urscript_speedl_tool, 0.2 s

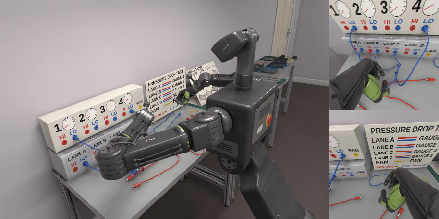R 56 552 1252, -47 81 -35, -49 10 87, 4, tips 18 33 106, 18 61 108, 6 43 74, -10 40 67, -21 39 60. L -157 596 943, 26 88 41, 96 -18 -22, 5, tips 18 -33 106, 18 -61 108, 6 -44 74, -10 -40 66, -21 -39 60. Base. Camera 738, -3 42 91, 100 6 0

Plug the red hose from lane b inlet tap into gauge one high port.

speedl(in_tool([0.000, 0.000, 0.000, 0.00, 0.00, 0.00]), a=5) # right
rq_move(244) # right
set_thumb([0.000, 0.000, 0.000]) # right
set_index([0.000, 0.000, 0.000]) # right
set_middle([0.000, 0.000, 0.000]) # right
set_ring([0.000, 0.000, 0.000]) # right
set_little([0.000, 0.000, 0.000]) # right
speedl(in_tool([0.002, 0.125, 0.155, -0.26, -0.17, 0.97]), a=5) # left
rq_move(243) # left
set_thumb([0.000, 0.000, 0.000]) # left
set_index([0.000, 0.000, 0.000]) # left
set_middle([0.000, 0.000, 0.000]) # left
set_ring([0.000, 0.000, 0.000]) # left
set_little([0.000, 0.000, 0.000]) # left
set_base([0.000, 0.000, 0.00])
